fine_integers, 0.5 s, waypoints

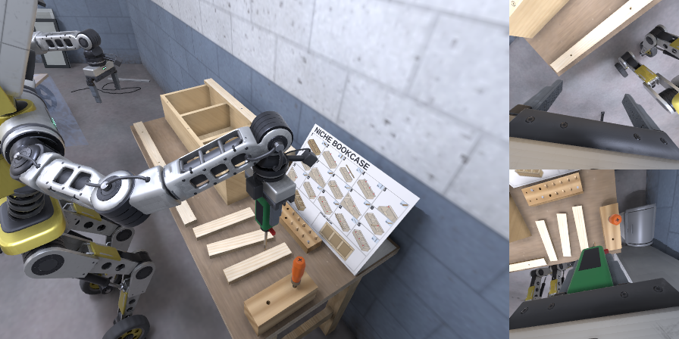R 403 -614 326, 0 0 -100, -11 -99 0, 42. L 330 299 273, 0 0 -100, -82 -57 0, 110. Base. Camera 127 -911 810, 47 58 -66, 78 -62 1
40349,-61436,32612,-31369,1656,-76,4185,33002,29864,27284,-27827,14565,-21,11000,0,0,0

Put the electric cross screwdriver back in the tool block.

40580,-61167,32701,-31382,1528,-81,3201,32843,29992,27276,-27824,14568,-29,11000,-1,1,-316
